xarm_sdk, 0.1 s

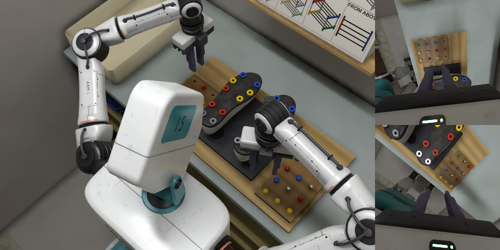R 330 -106 259, -1 0 -100, 47 -88 0, 48. L 495 281 244, 0 -1 -100, 100 -6 0, 25. Base. Camera -129 -357 1344, 34 40 -85, 66 -75 -8
right.set_servo_cartesian([329.8, -106.1, 258.6, -179.9, 0.3, 28.3])
right.set_gripper_position(319)
left.set_servo_cartesian([495.1, 281.1, 243.9, -180.0, 0.3, 86.6])
left.set_gripper_position(167)
base.move(0.0, 0.0, 0.0)

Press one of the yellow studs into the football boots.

right.set_servo_cartesian([344.0, -106.6, 225.4, -180.1, 0.0, 37.0])
right.set_gripper_position(167)
left.set_servo_cartesian([496.6, 315.7, 225.6, -180.1, 0.2, 86.6])
base.move(-0.2, -0.1, 0.0)
